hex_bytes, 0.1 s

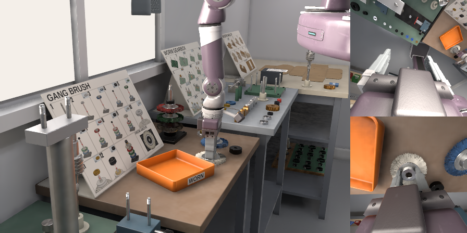R 122 471 1160, -1 100 0, 25 0 97, 37. L -44 8 625, 0 100 0, 11 0 99, 94. Base. Camera 497, 0 29 96, 100 -1 0

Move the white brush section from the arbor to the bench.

8038067FB7FE7F98005A9800800800800800800000800800800
